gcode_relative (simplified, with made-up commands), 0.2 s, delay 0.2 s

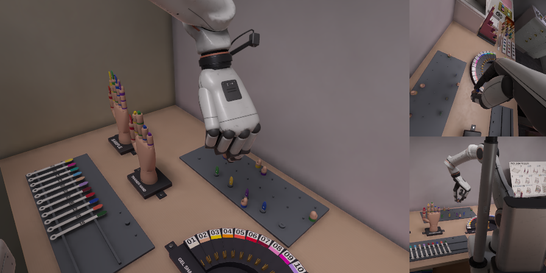R 628 225 188, 0 24 -97, 5 -97 -24, 2, tips 21 50 176, 22 82 178, 9 64 89, -15 61 80, -31 59 72. Base. Camera 372 -213 548, 34 77 -54, 92 -40 2

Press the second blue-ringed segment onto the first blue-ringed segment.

G91 G1 X-17.2 Y11.7 Z9.4 A-1.2 B0.6 C-14.0 S0.2
